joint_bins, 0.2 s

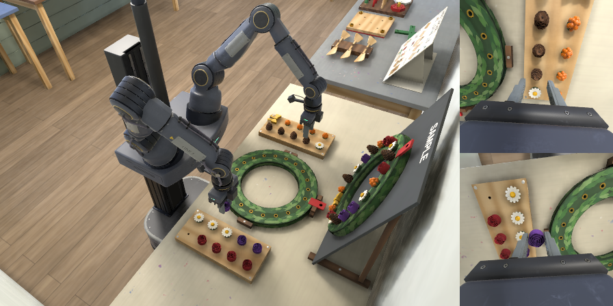R joints 3 26 2 114 -31 44 23, 410 -229 117, 0 0 -100, 1 100 0, 33. L joints 3 38 -5 93 -23 49 8, 502 273 98, 0 0 -100, 0 100 0, 45. Torso joints 532. Base. Camera 826 -769 1105, -39 56 -73, 85 53 -5

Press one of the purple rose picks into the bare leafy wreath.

115 148 135 108 126 136 147 48 129 130 128 129 127 125 128 104 128 128 128 128
